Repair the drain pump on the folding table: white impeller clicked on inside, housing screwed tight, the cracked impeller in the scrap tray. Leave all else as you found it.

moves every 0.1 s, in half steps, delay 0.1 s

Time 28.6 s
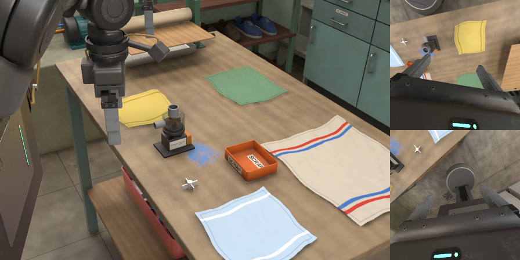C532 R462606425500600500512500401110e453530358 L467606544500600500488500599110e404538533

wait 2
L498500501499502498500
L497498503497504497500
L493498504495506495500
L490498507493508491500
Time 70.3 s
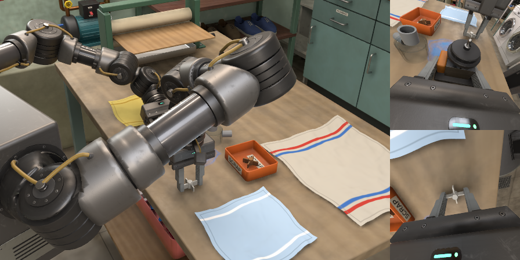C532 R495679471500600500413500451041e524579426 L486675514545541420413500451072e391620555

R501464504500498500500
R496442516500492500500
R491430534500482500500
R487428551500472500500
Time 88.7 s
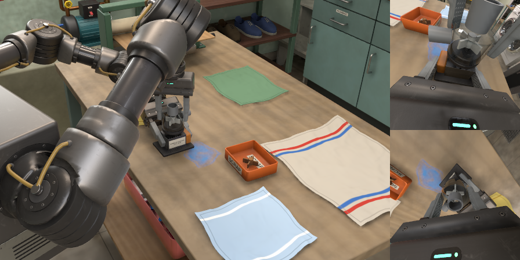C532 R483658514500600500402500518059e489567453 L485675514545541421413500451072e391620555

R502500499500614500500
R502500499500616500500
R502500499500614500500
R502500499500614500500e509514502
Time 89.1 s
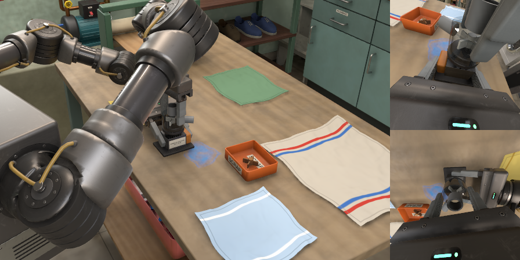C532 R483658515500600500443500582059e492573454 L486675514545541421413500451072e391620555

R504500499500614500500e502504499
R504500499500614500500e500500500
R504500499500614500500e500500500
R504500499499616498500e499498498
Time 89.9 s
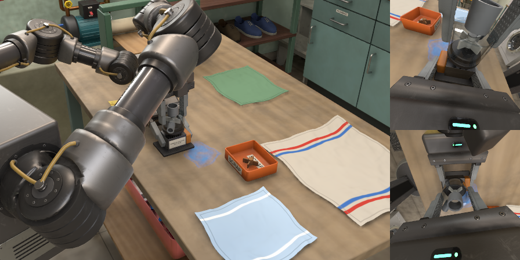C532 R483658515500600500583500556059e494575454 L486675514545541421413500451072e391620555

R503500495498600501500e496498501
R501500496498588501500
R501500496498574501500e501504502
R501498496498562501500e496496501
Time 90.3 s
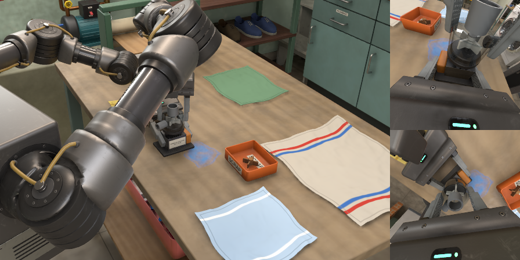C532 R483658515500600500600500493059e494575454 L486675514545541421413500451072e391620555

R501498496500540500500
hold
hold
R499498498498508501492
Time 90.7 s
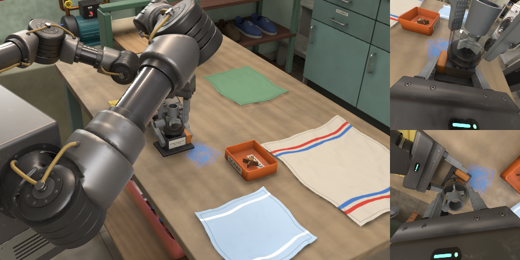C532 R483658515500600501596500473059e494574454 L486675514543541420412500453072e392620555

hold
hold
hold
hold
R499498498500512500500
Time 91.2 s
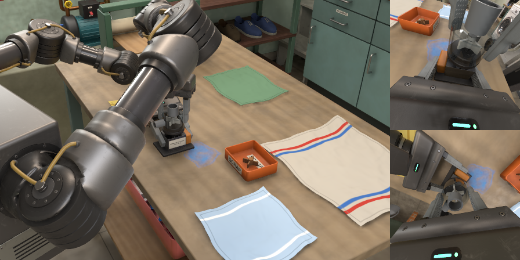C532 R483658515500600500596500473058e494575454 L486675514543541419412500453072e392620555

R499498498500516500500
R499498498500518500500
hold
hold
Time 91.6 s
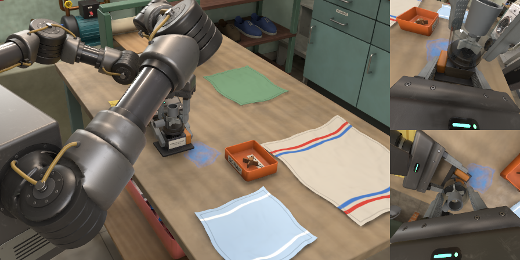C532 R483658515500600500596500470058e494575454 L486675514541541419411500455072e393620554

hold
hold
R500498500500518500500
R500498500500522500500
R500498500500522500500
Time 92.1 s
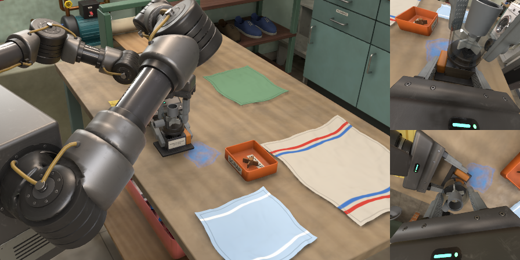C532 R483658514500600500595500469058e494575454 L486675514540542418410500456072e394619554

hold
hold
R502498499500518500522 L504504499501484502522
hold
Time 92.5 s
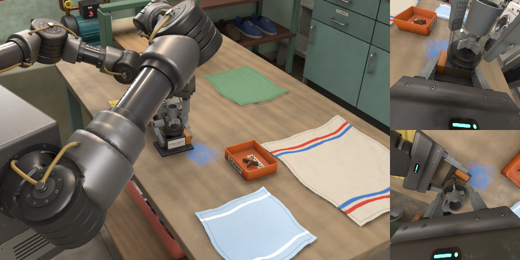C532 R483658514500600500595500467059e494575454 L485675514539542418410500457072e394619554

hold
hold
hold
L501500502
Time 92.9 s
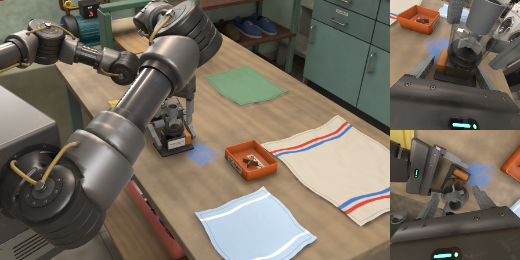C532 R483658514500600500592500461081e494575454 L486676513543542420412499452094e392620555

R498498501 L499498502
R498484501 L493492512
R500466500 L487486527
R500440500 L475476544
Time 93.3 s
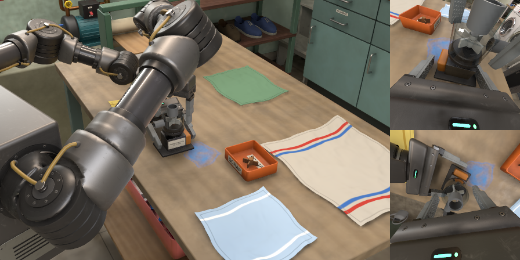C532 R483657515500600500592500460081e494575454 L485675514544542421413499451094e391620555

R499420498e467442484 L465466560
R498408501e455432481 L461462567
R498412499e454442486 L461464567
R498430501e464462491 L470472550
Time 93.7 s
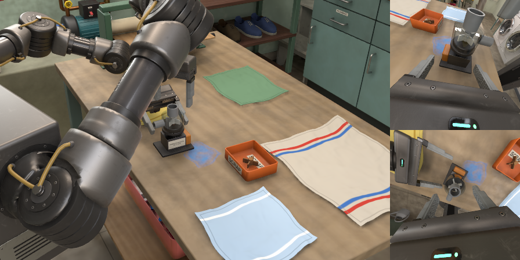C532 R483642515500600500592500460081e488565451 L479669526545542421413500451094e385615558

R502454499 L481482536
R502478499 L492492515
hold
L500498500
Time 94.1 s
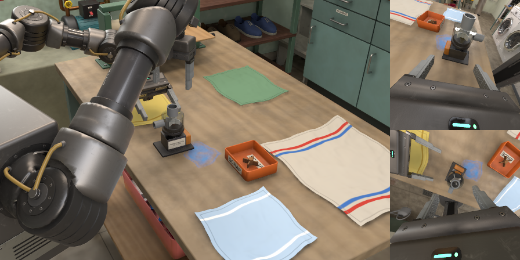C532 R483632515500600500592500460081e483559450 L475665533544542421413499451094e381612559

hold
hold
hold
hold
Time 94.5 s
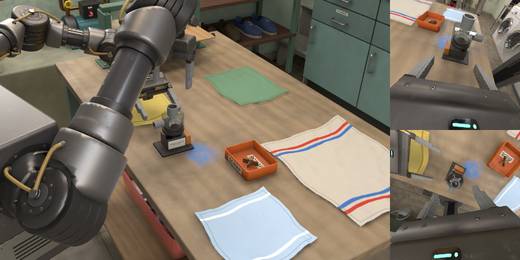C532 R483632515500600500592500460081e482559450 L475665533544542421413499451094e381612559

hold
hold
hold
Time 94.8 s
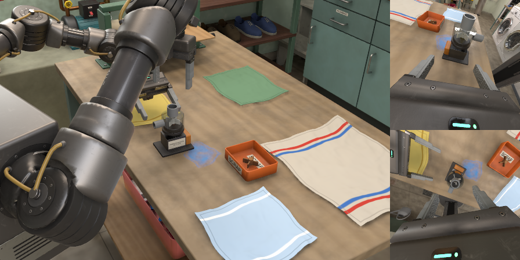C532 R483632515500600500592500460081e482559450 L475665533544542421413499451094e381612559

hold
hold
hold
hold
hold
hold
hold
L500500500
done
